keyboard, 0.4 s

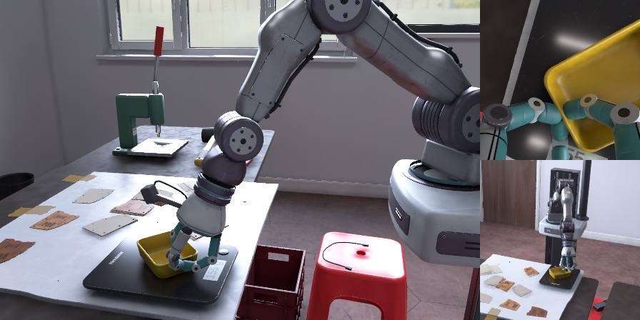R -97 354 561, -41 91 -10, 38 27 88, 0, tips 0 -5 110, 9 5 112, -5 3 110. Camera 389, 0 30 95, 100 0 0

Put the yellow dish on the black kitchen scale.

> z24 thumb 0 -15 4 index 16 9 6 middle -16 10 7
